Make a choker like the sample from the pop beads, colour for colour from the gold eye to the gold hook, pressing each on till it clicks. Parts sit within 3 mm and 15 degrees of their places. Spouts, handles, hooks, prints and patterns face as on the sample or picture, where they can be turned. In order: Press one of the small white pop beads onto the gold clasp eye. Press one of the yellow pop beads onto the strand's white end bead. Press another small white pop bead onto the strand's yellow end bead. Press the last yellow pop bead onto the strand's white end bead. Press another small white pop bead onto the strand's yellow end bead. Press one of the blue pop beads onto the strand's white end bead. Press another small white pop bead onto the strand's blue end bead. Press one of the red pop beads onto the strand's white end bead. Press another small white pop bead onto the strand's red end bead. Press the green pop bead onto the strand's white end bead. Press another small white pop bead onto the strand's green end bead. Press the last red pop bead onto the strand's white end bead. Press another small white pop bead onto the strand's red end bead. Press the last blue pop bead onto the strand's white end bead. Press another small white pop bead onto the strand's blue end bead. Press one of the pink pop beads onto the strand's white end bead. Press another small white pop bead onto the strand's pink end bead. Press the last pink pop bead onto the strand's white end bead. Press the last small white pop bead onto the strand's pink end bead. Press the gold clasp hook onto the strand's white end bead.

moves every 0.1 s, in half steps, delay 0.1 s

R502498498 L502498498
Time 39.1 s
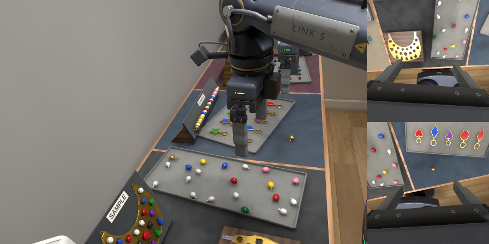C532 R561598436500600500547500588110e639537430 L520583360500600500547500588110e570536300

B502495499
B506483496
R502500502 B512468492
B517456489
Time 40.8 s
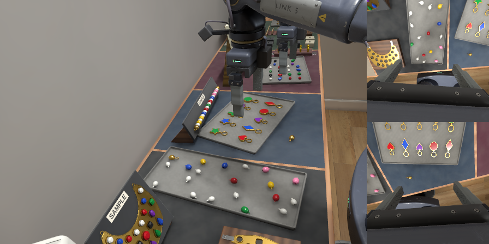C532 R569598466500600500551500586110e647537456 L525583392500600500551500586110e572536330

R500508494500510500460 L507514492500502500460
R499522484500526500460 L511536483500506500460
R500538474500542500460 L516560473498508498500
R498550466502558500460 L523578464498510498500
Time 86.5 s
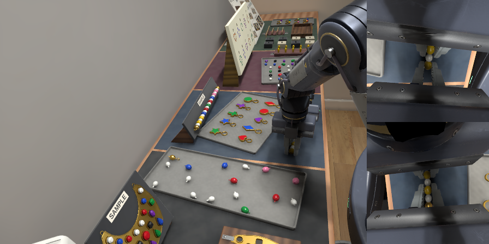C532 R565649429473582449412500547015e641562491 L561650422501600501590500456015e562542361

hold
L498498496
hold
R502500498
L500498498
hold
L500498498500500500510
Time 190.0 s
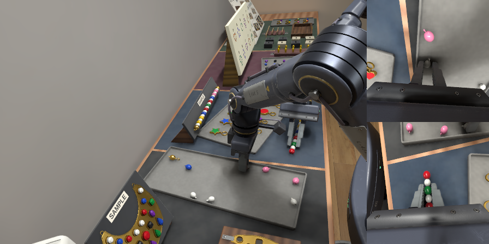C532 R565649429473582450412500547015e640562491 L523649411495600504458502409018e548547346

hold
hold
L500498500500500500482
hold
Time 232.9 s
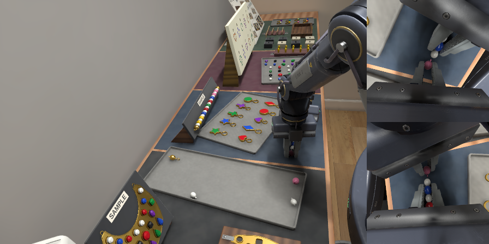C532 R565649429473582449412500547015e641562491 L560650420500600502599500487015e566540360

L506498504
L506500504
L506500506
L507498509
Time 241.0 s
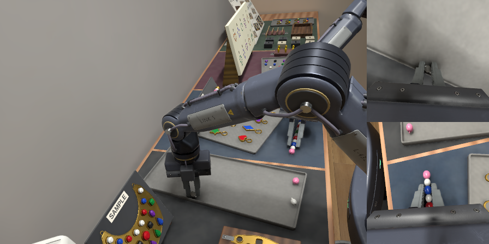C532 R565649429473582450412500547015e641562491 L486648390500600500600500493014e541553348

L503472514500516500500e505496508
L502480532500532500500
L505490546500550500500
L506496553500564500500
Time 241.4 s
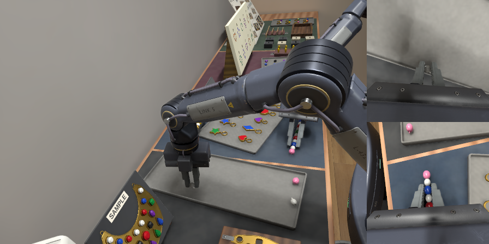C532 R565649429473582450412500547015e641562491 L486643394500600500598500478014e542552349

L511498543500574500500
L512500529500578500500
L514498507502578500500
L519498491502580500500
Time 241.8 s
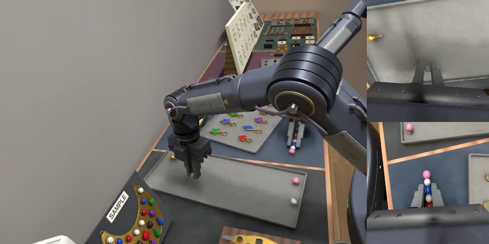C532 R565649429473582449412500547015e641562491 L487643402500600500573500432014e539555351

L520500469500578502500
L523500456500576502500
L520506449500564500500
L517514455500548498500
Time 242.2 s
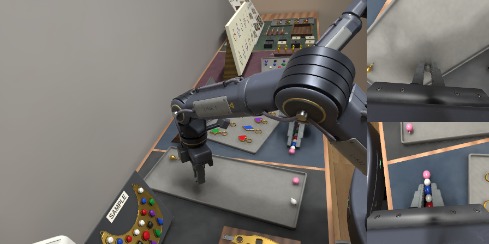C532 R565649429473582450412500547015e641562491 L492644396499600500527500404014e540553344

L510522471500530500500
L507524484500514500500
L502520494
L502512498500500500508
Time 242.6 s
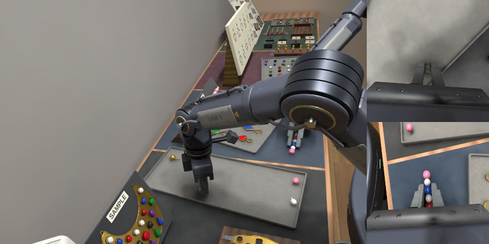C532 R565649429473582450412500547015e641562491 L493648391500600500509500400014e541553339

L500506500
hold
hold
L502498498
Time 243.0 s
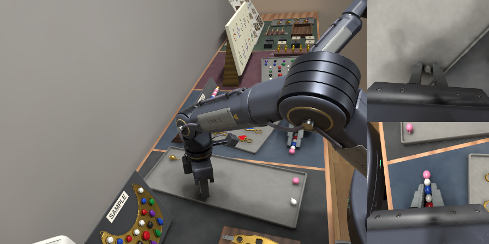C532 R565649429473582449412500547015e641562491 L493649391500600500509500400022e540553340

hold
hold
hold
hold
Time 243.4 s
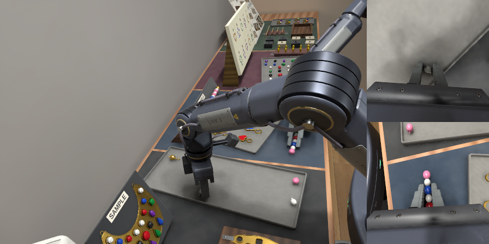C532 R565649429473582450412500547015e641562491 L493649391500600500509500400022e540553340

hold
L500490500
L500480500
L502466500500498500500
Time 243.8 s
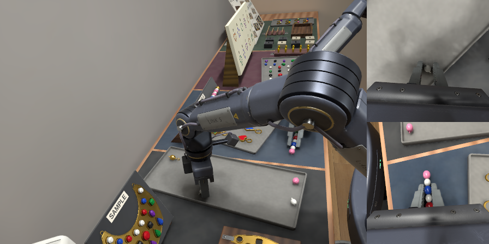C532 R565649429473582450412500547015e641562491 L493648391500600500509500400022e540553340

L502462498500494500500
L502468498500478500500
L502480498500462500500
L500490500500444498500
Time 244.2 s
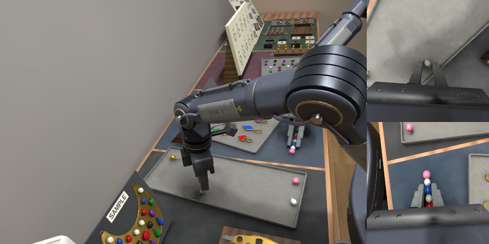C532 R565649429473582450412500547015e641562491 L493642391500600500520500402022e543551339

L500496500500430498500
L500500500500422498500
L502498500500420500500
L502498500500420500500
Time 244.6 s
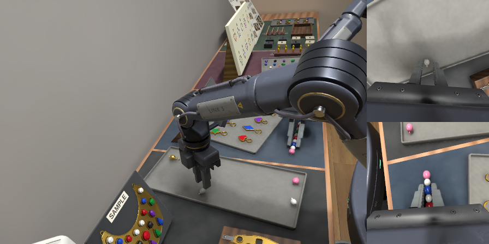C532 R565649429473582449412500547015e641562491 L493641391501600500563500422022e544550341

L502498500500420498500
L502500498500422498500
L500500498500422498500
L500498500500420498500
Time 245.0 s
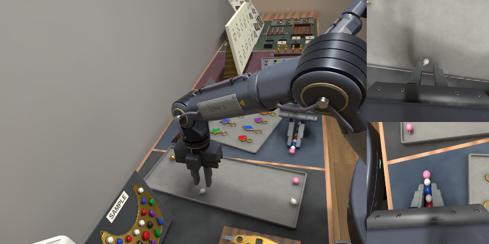C532 R565649429473582449412500547015e641562491 L493641391501600501595499468022e546549343

L500498500500420498500
L502498500500422498500
L502500498500420498500
L502498498498420498500
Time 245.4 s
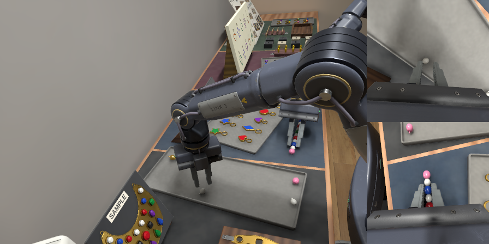C532 R565649429473582449412500547015e641562491 L493641391502600502597497524022e547548346

L500498500498422496500
L500498500500422496500
L500500500500420498500
L502500498498422498500
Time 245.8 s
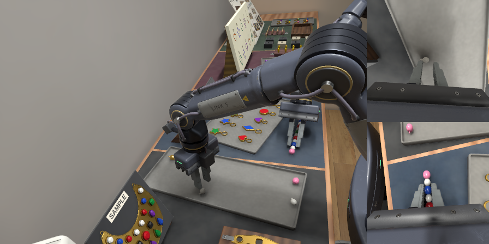C532 R565649429473582449412500547015e641562491 L493641391503600503570496572022e548547349

L502498500498420496500e510498525
L500498498498420496500
L500498500498420496500
L500500500498422496500
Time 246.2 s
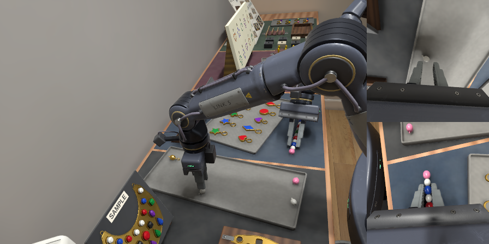C532 R565649429473582449412500547015e641562491 L493641391504600504521496598022e550547353

L502500500498420496500
L502500500496420496500
L502502498496422496500
L500502500498428496500
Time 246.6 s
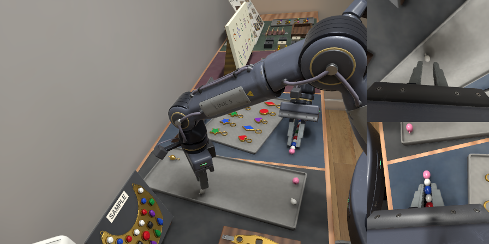C532 R565649429473582450412500547015e641562491 L493642392505600504466498594022e552547357

L502502500498438498500
L500502498498460498500
L502502498498478500500
L500500498500492500500
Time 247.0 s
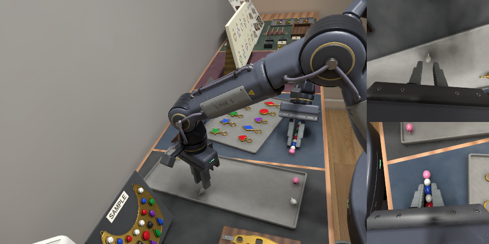C532 R565649429473582449412500547015e641562491 L493642391505600504434500575022e553547360

hold
hold
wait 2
L502506498
L502516498
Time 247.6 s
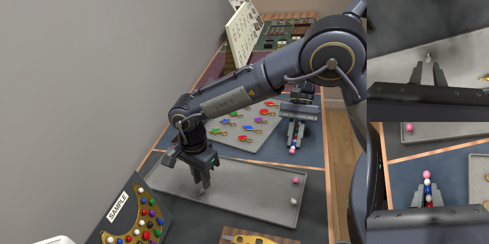C532 R565649429473582449412500547015e641562491 L493642391505600505432500573022e553547360

L502526498500502500500
L502530500
L502526500500502500500
L502516500
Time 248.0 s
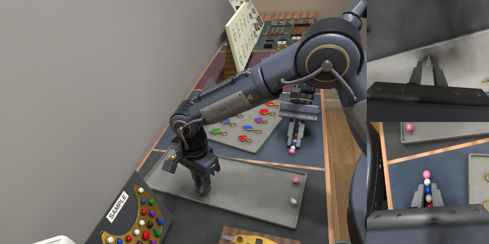C532 R565649429473582449412500547015e641562491 L493647391505600504433500574022e551548361

hold
hold
hold
L502498498500500500478
hold
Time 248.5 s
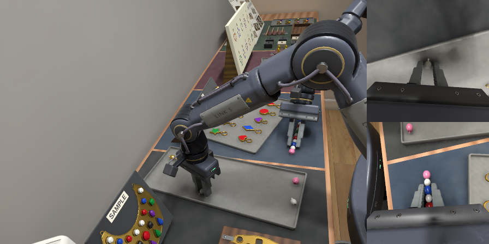C532 R565649429473582450412500547015e641562491 L493649392505600504433500574022e551549362

hold
hold
hold
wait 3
L500490498
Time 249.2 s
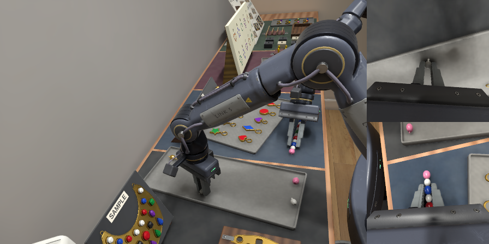C532 R565649429473582449412500547015e641562491 L493649392505600504433500574012e551549362

L500480498
L502468500502502500500
L508462501502506500500
L520468505500522502500
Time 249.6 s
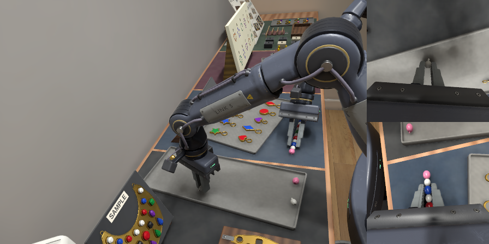C532 R565649429473582449412500547015e641562491 L493645392505600505434500575012e552548361

L531480508500538502500
L547492513502556504500
L557496516504570504500
L565498519502578504500
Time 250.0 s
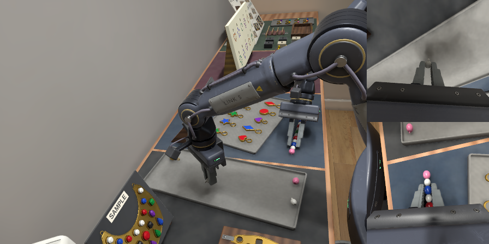C532 R565649429473582449412500547015e641562491 L500641394504600504459498591012e556545357

L565498519502580504500
L565498519502578504500
L565498519502578502500
L565500519502580502500
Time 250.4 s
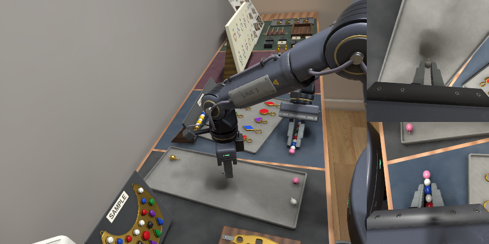C532 R565649429473582449412500547015e641562491 L513641398503600503514496599012e560541352

L563500518502578502500
L565500519500580504500
L565498519500578504500
L563498518500578502500
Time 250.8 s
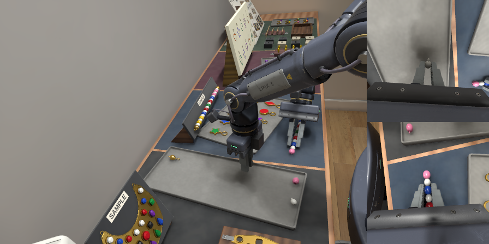C532 R565649429473582449412500547015e641562491 L526641402502600502565497576012e563539349

L565498519502580502500
L565498519502580502500
L567498517500580502500
L565500517500578502500
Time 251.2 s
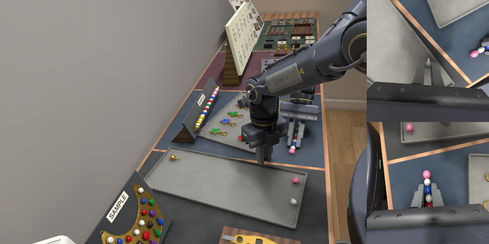C532 R565649429473582449412500547015e641562491 L539641407501600501596498529012e565538347

L563500518500576502500
L561500518500576500500
L557504518498570500500
L547516517500552500500
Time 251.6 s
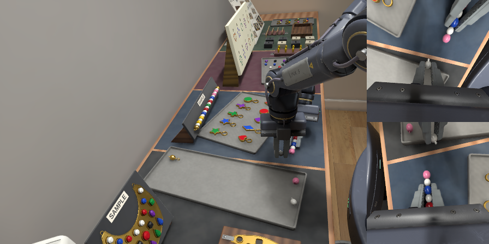C532 R565649429473582449412500547015e641562491 L551641411501600500597499475012e566538347

L535526517500534500500
L521532516500518500500
L513534513
L507526511
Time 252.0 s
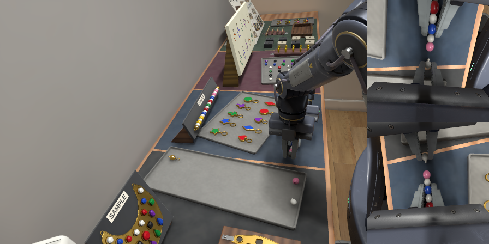C532 R565649429473582449412500547015e641562491 L557647415501600500589499455012e564539353

L504514504e505502516
Le507498509
hold
hold
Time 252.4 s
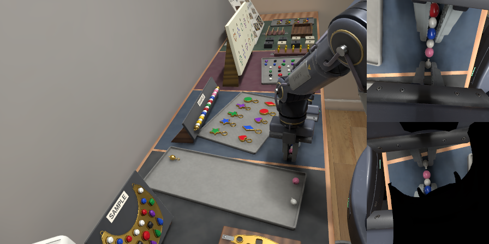C532 R565649429473582449412500547015e641562491 L558650416501600500589499455012e564540357

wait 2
L502500500
L504500504
L504500506
L506500506
L506500504
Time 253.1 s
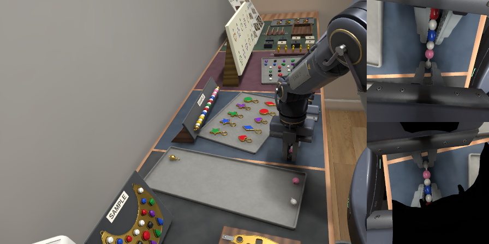C532 R565649429473582449412500547015e641562491 L558650417501600500589499455012e564540358

L506498506
R498500494 L505498508
R497500490 L505498508
R495500486 L507498513
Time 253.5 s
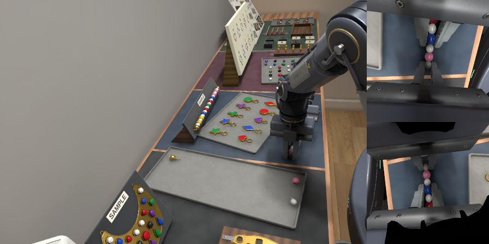C532 R565649429473582450412500547015e640562491 L559650418500600499589499455012e564541359

R493500481 L511498517504500500500
R492500477 L513498521
R490502475 L514498525
R488502473
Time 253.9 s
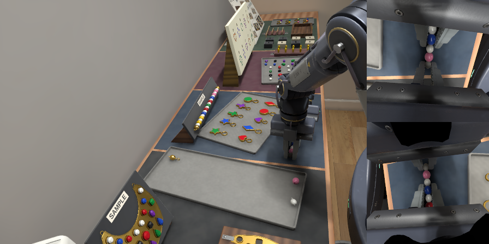C532 R565649429474583451412500548015e640561490 L559650418499600497590499455012e565541360

hold
hold
R493500481 L509498515
R497500488 L505498508
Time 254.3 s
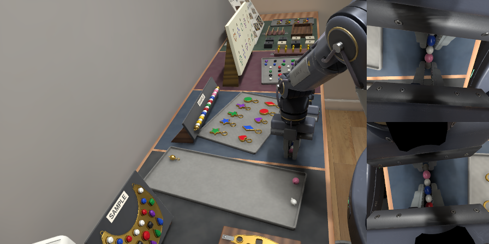C532 R565649429474584452412500548015e639560489 L559650418499600496590499456012e565541361

R498500494 L504498504
R500500498 L502498500
L500498498
R502500498
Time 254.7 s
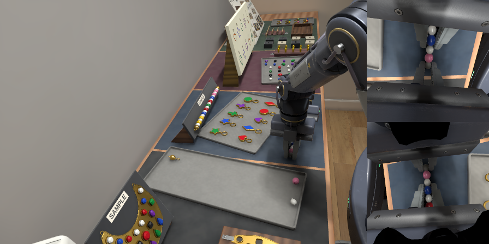C532 R565649429473582450412500547015e640562490 L559650418500600499589500455012e565541359

hold
hold
R502500498500500500510 L500498498500500500510
R502500498500500500508 L500498498500500500509
hold
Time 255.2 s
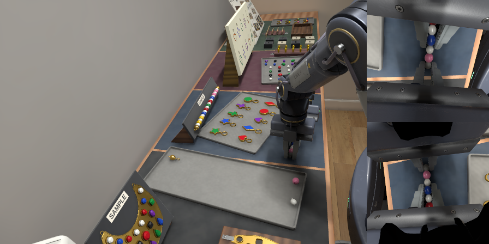C532 R565649429473582450412500547015e641562491 L559650418500600500589500455012e565541359

hold
R500500498
hold
L502498498
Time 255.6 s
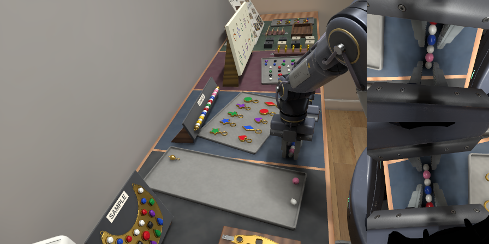C532 R565649429473582450412500547023e641562491 L559650418500600500589500455021e565540359

L500490496
L499480492
R498498494 L495466486500502500500
R495498488 L491458479500504500500
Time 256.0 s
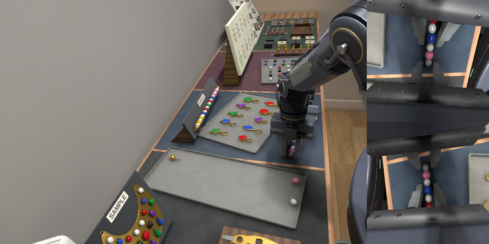C532 R565649429473582450412500547023e640562491 L559648417500600500589500455021e565540357

R491498479 L490464469500514500500
R488498471 L489478459500528500500
R486498469 L488492447500548500500
R486498473 L488498437500560500500
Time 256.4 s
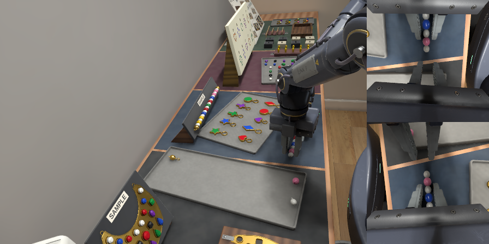C532 R563649425473582450412500547023e637561490 L557642411500600500582500443021e566538348

R491498479 L487500431500568500500
R495500488 L489502429500570500500
L489504435500566500500
L492504447500554502500
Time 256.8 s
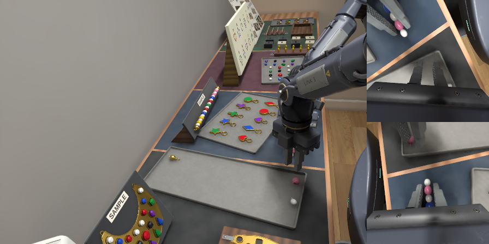C532 R561649421473582450412500548023e633561488 L554642397500600500547500412021e567537336

L495502464500536502500
L497500480500520500500
hold
hold
